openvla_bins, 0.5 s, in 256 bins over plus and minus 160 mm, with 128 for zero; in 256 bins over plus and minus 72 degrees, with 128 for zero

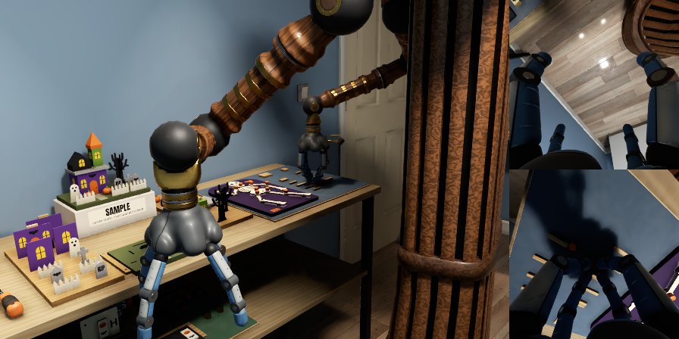R 239 25 1853, 4 97 25, -86 16 -48, 21, tips 0 -20 178, 20 0 178, 0 21 177, -20 0 178. L -117 234 818, 4 97 26, 53 -24 81, 195, tips 0 110 179, 110 0 179, 0 -110 179, -110 0 179. Base. Camera 559, -4 -97 -26

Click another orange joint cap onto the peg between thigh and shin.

129 144 132 128 128 128 29 128 124 130 132 128 131 128 132 131 123 128 131 128 128 128 128 128 128 255 128 128 128 128 128 128 128 128 128 128 128 128 128 128 128
